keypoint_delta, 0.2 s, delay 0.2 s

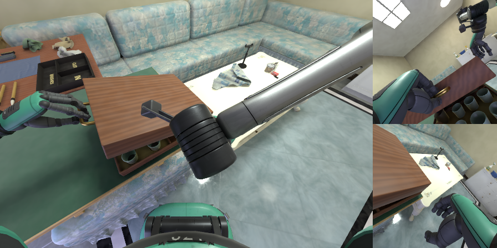R 59 319 162, -1 100 0, 54 1 84, 45, tips 15 17 124, 21 77 126, 4 77 125, -12 77 121, -28 79 109. L -294 274 226, 59 70 39, -58 71 -40, 0, tips 16 -38 125, 21 -51 126, 4 -52 124, -12 -54 121, -28 -53 109. Base. Head 0 42. Camera 1213, 0 81 59, 100 0 0

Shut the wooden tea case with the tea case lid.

R499500499504500505499499497t500500500i500500500m500500500r500500500l500500500 L485543491503498500502498500t502477491i499510496m500501498r500503499l500503499 B500500500 E500500
